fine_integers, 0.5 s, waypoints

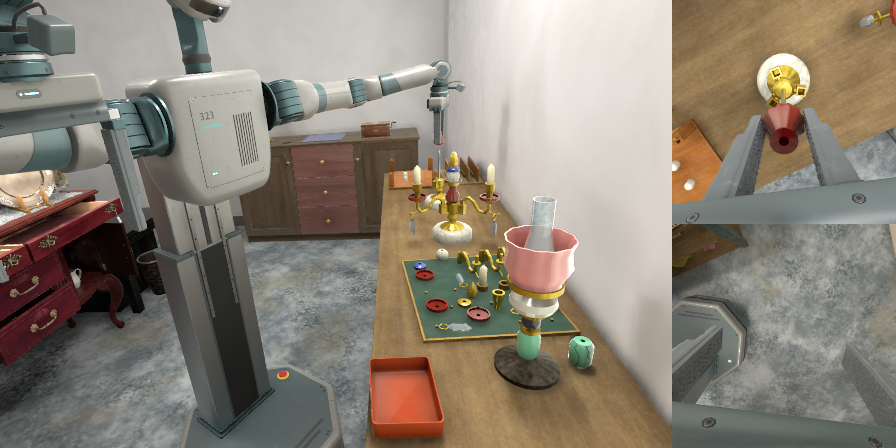R 454 -477 442, 0 0 -100, 0 -100 0, 128. L 260 900 279, 0 0 -100, 18 -98 0, 42. Base. Camera 928 -608 594, -59 72 -37, 79 60 -9
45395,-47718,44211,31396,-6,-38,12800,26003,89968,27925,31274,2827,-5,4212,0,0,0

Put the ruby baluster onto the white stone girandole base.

45389,-47731,44206,31406,-10,-26,12800,26206,90027,19032,31306,2693,107,3213,10,-17,-5
